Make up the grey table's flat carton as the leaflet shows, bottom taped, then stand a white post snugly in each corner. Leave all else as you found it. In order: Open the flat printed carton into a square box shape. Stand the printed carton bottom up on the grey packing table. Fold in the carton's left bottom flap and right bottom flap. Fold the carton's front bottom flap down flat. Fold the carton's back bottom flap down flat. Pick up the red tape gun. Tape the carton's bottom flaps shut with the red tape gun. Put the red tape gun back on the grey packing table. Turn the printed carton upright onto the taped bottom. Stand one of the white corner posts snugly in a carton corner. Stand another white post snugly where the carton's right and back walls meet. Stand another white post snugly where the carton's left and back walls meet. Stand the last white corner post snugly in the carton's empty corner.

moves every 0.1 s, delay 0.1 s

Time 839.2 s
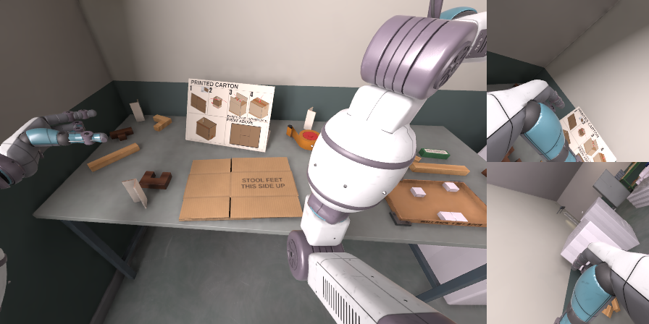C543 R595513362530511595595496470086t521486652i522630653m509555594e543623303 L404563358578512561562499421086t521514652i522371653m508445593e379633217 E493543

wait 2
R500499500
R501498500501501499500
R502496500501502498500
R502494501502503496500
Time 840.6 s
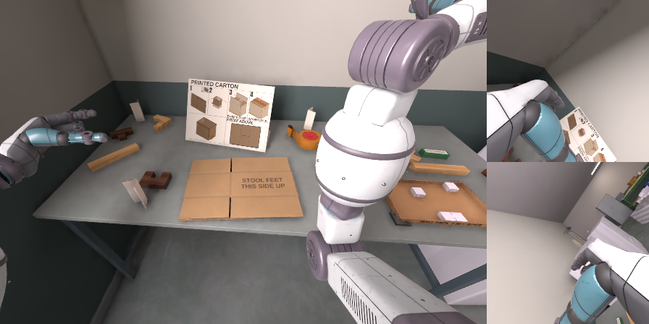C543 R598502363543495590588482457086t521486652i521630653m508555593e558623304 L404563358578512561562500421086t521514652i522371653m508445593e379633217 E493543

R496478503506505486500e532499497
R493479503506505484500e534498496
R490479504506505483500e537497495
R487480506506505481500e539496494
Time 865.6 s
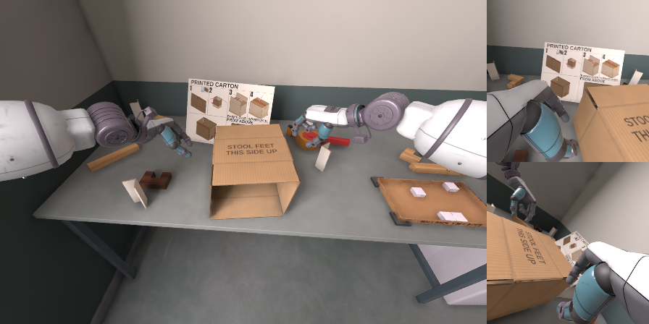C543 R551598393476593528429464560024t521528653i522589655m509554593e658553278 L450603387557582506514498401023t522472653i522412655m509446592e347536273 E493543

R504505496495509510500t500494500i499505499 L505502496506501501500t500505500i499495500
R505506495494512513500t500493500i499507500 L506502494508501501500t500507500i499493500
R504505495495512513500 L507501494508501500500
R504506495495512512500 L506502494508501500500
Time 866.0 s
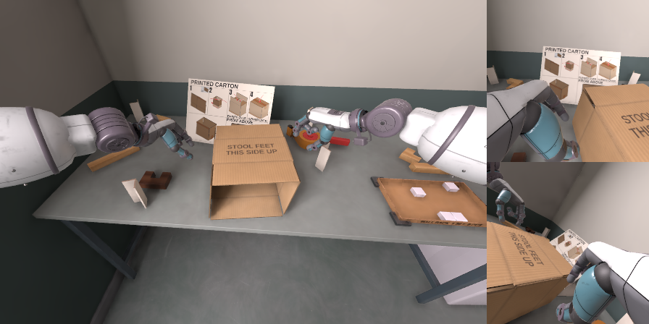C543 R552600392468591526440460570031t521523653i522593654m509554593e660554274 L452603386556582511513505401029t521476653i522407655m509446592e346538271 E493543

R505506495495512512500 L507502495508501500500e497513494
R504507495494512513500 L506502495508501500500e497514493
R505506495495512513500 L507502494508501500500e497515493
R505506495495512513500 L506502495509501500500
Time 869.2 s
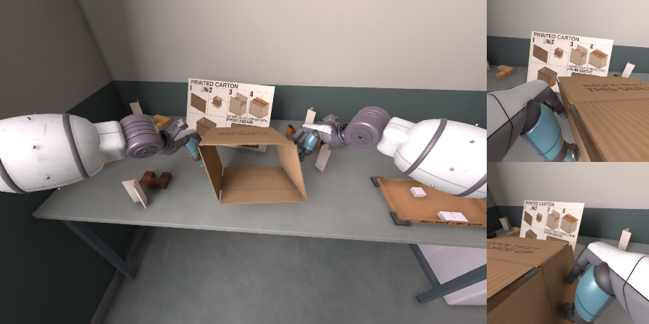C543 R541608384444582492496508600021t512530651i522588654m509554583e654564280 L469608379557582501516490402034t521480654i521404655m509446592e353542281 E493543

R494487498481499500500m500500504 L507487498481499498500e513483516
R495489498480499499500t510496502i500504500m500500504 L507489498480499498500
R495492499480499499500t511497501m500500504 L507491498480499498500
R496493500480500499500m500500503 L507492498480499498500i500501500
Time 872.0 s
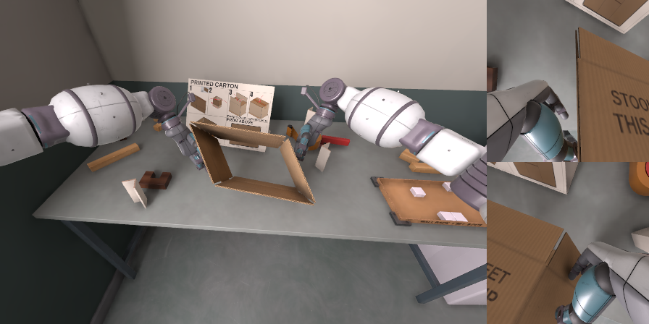C543 R546611380452530418497593536038t522520653i520602655m509554593e625568312 L469610371566530431509406467033t524478654i522404655m509446592e375546303 E493543

R511487500511500502500i501496500 L489487497511501499500t497501500
R506482499515500502500i501494500 L493482498515500501500t496501500
R504480498517500502500i500495500e524488482 L496479497518500502500e478481481
R503479498518500503500i500497500e525487480 L498479497518500502500
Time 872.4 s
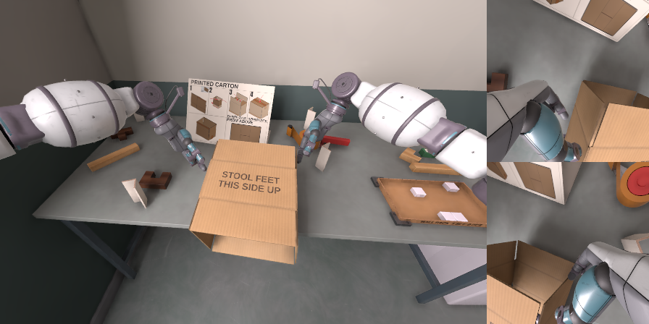C543 R551606381451541423495587549036t521520653i521599654m509554593e632565307 L464605371565540435508412453034t523480654i522404655m509446592e368543297 E493543

R503478498519500503500 L498479497518500502500
R503479498518500502500 L498480497518500502500
R502479498518500502500 L498479498519500502500
R502480498518500503500 L498480497518500502500
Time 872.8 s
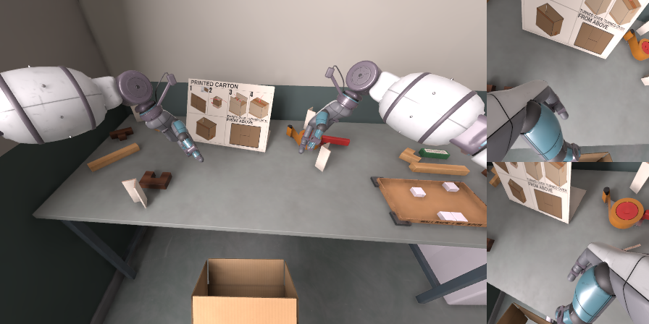C543 R552598381450558436492571570035t521520653i521596654m509554593e642560299 L463597370563558449510428431035t522480654i522404655m509446592e359536289 E493543

R503480498518501503500 L498480497518499502500
R503480497518501503500 L498481497518499502500e484488479
R503480497518500502500 L499480497518500501500e485488479
R503480497518500502500 L498480496518500502500
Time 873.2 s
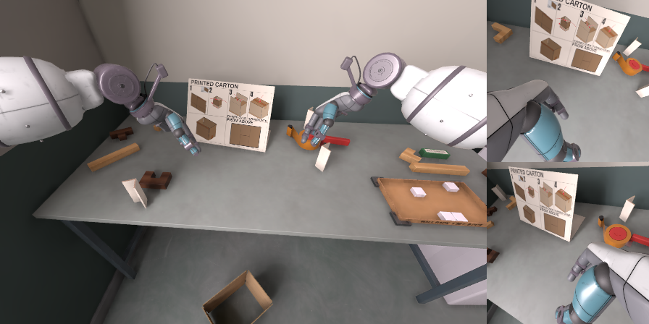C543 R553590380448571453491549586035t521520653i521596654m509554593e650557290 L462589370561571466513449415035t522480654i522404655m509446592e352531280 E493543

R502480498519500503500 L498480496519500502500
R502482497518500503500 L498482496518500502500
R503481497518500503500 L498482497518500502500
R502485498514500502500 L499485498514500501500
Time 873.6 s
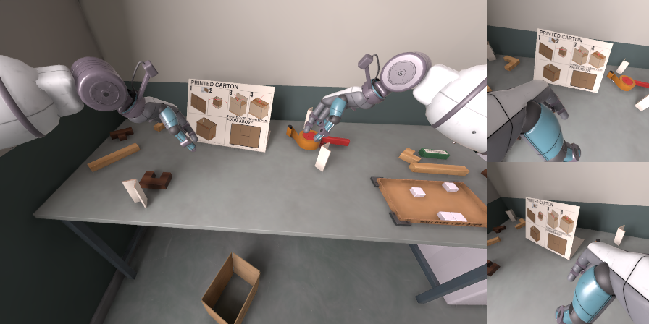C543 R554583381446580474489524596035t521520653i521596654m509554593e657554280 L461582369559580487514474404035t522480654i522404655m509446592e347529272 E493543

R501493499507500501500 L500493499507500500500
L500499500
hold
hold
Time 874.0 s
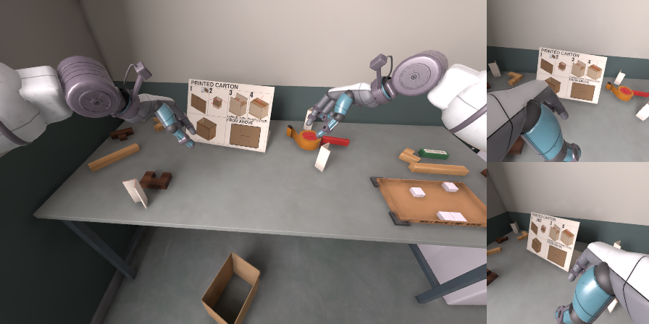C543 R554578381444582484489511599035t521520653i521596654m509554593e660553275 L461578369558581497514487402035t522480654i522404655m509446592e345529269 E493543

R500500499
hold
R500499498 L500500500
R500500499
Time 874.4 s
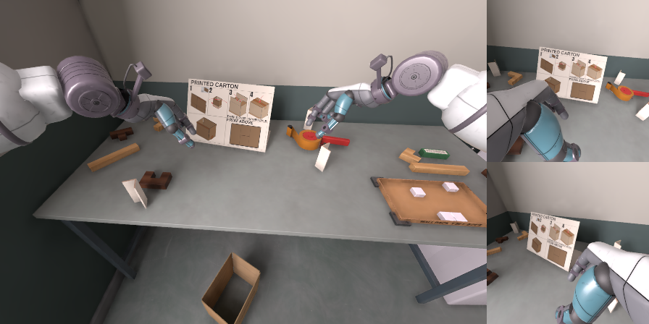C543 R554578380444582484489512599035t521520653i521596654m509554593e660553275 L461578369558581497514487402035t522480654i522404655m509446592e345529268 E493543

hold
hold
hold
hold
B495499501
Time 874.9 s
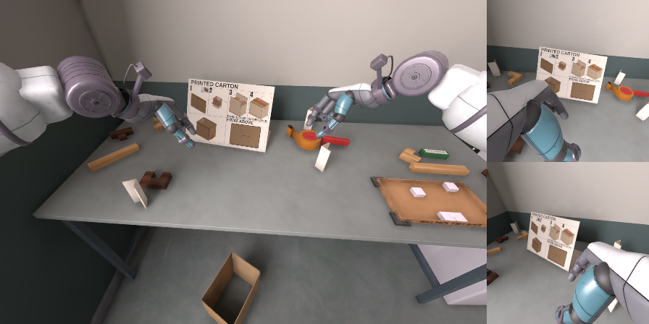C543 R554578380444581484489512599035t521520653i521596654m509554593e660553274 L461578369558581497514486402035t522480654i522404655m509446592e345529268 E493543

B485497503
B474495505
B464493507
B455491509
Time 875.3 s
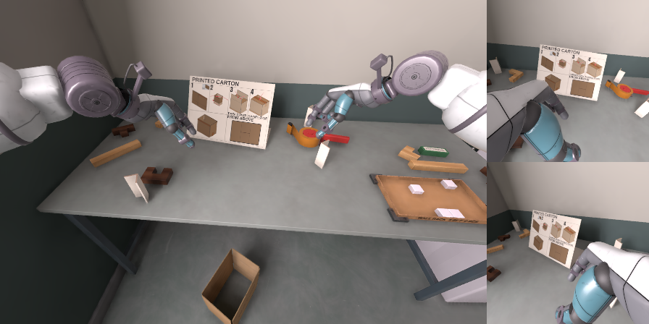C543 R554579380444581483489512599035t521520653i521596654m509554593e660552275 L461578369558581496514486402035t522480654i522404655m509446592e345529269 E493543

B447490511
B441488512
B436487513
B433487513
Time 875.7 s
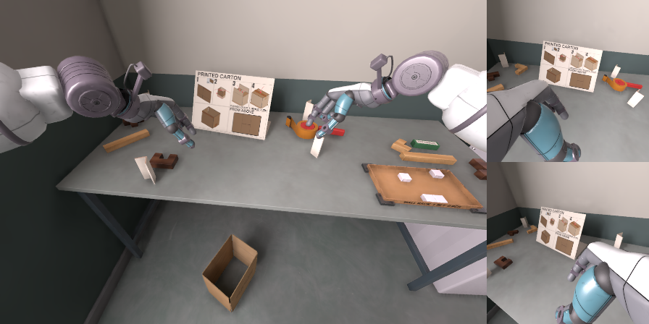C543 R554579380444582484489512599035t521520653i521596654m509554593e659553277 L461578369558581497514486402035t522480654i522404655m509446592e344529272 E493543

B431487513
B431486513
B433487514
B438488513
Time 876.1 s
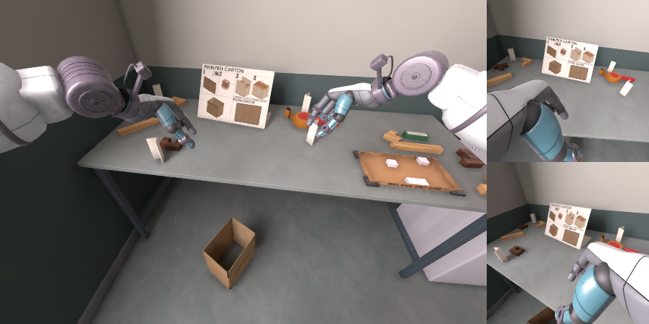C543 R554578380444582484489512599035t521520653i521596654m509554593e660553275 L461578369558581497514487402035t522480654i522404655m509446592e345529269 E493543

B443489511
B450490510
B457491509
B467493507
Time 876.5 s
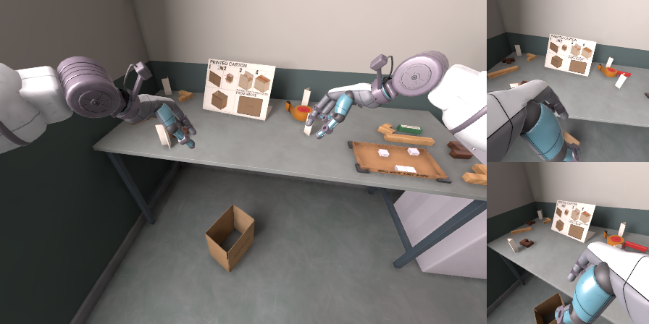C543 R554578380444582484489511599035t521520653i521596654m509554593e659553277 L461578369558581497514487402035t522480654i522404655m509446592e344529272 E493543

B477496504
B488498502
R498502504500500500500
R499502503
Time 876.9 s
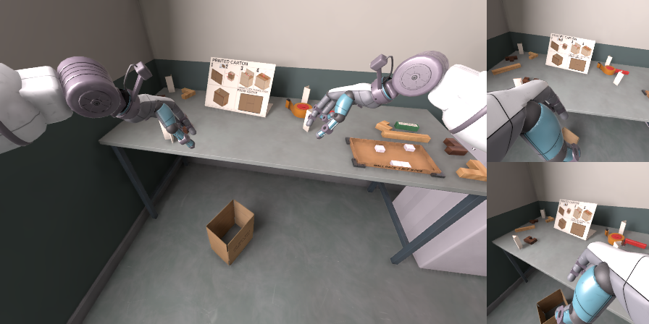C543 R554578380444582484489511599035t521520653i521596654m509554593e660553275 L460578369558581497514487402035t522480654i522404655m509446592e345529270 E493543

hold
hold
hold
hold
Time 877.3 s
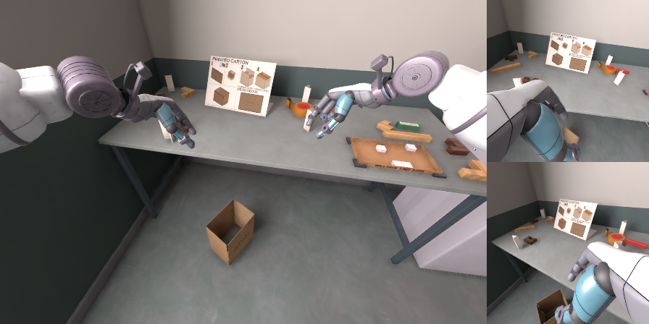C543 R554579380444581484489511599035t521520653i521596654m509554593e660552274 L461578369558581497514486402035t522480654i522404655m509446592e345529268 E493543

R500504500e499506501 L500504500e500511501
R500510501e499515501 L500511501e499526502
R499517501499500500500e498523502 L500517501499500500500e499537503
R499518501e498527503 L500518500e499541503
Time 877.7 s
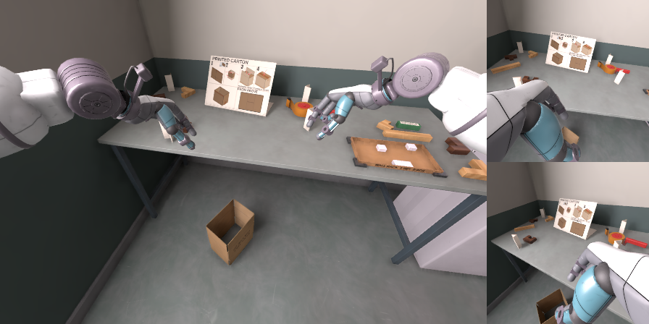C543 R555579379444582484489512599035t521520653i521596654m509554593e660553273 L461579368558581497514486402035t522480654i522404655m509446592e345532268 E493543

R500521500e499529502 L500521500e499543503
R500526499e499532502 L500526499e499547503
R500527500e499533501 L501527500e500547502
R500523501e499529501 L501523500e500540502
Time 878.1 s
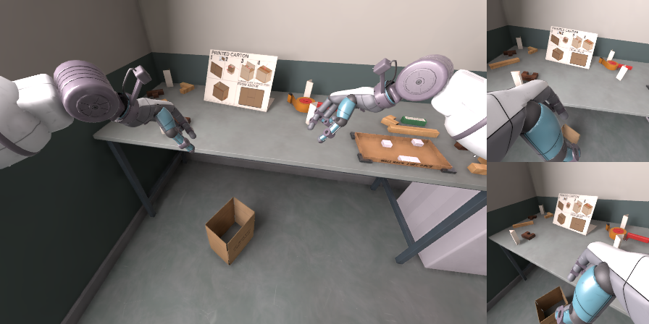C543 R555580376444582484489512599035t521520653i521596654m509554593e660556271 L461579365558581497514486402035t522480654i522404655m509446592e345540266 E493543

R500520500e499525501 L501520501e500533502
R500517500e500523502 L500518500e500529502
R500521499e499525502 L500521499e500533502
R500523500e499527501 L500523500e501535502
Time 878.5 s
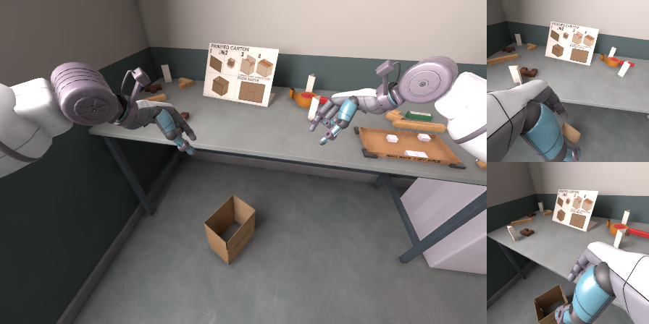C543 R555579374444581484489512599035t521520653i521596654m509554593e660558269 L461579363558581497514486402035t522480654i522404655m509446592e345546265 E493543

R500522500e499525501 L500522501e501532502
R500519501e500523501 L500519501e501529502
R500520500e500523502 L500521500e501531502
R500522500e499525501 L500522500e501533502
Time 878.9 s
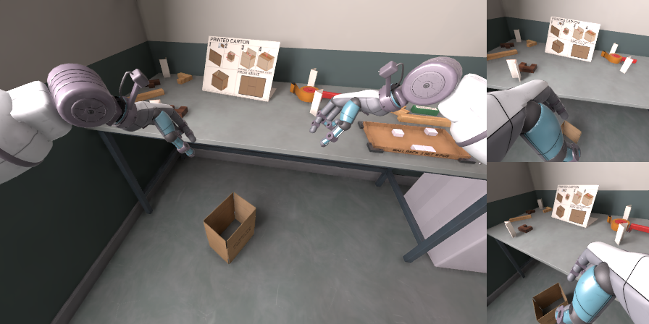C543 R555579371444581484489512599035t521520653i521596654m509554593e660559267 L461579361558581497514486402035t522480654i522404655m509446592e346551263 E493543

R500522500e499524501 L501522500e501531502
R500520500e500523501 L501520500e501529502
R500521500e500524502 L500520500e501530502
R499522500e500525502 L500522500e501532502
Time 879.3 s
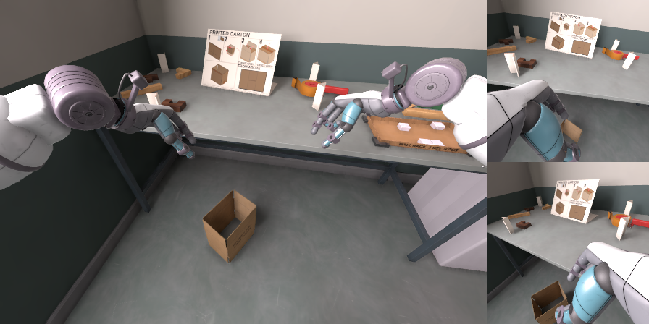C543 R556579369444581484489512599035t521520653i521596654m509554593e660560265 L462579359558581497514486402035t522480654i522404655m509446592e346555262 E493543

R499522500e499525502 L500522500e501533502
R500521500e500524502 L500521500e501532503
R500523500e500526501 L500523500e502534503
R500522501e500526502 L501523500e502535503
